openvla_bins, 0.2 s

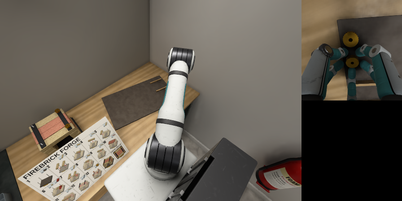R 188 -71 1149, 0 61 79, -88 -38 29, 37, tips 0 -26 146, 25 -8 147, 16 22 147, -15 22 146, -25 -8 147. Base. Camera 900, 0 -61 -80

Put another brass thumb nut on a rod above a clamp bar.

128 128 128 128 128 128 58 128 129 129 126 129 128 127 127 128 128 127 128 130 129 128 128 128 128
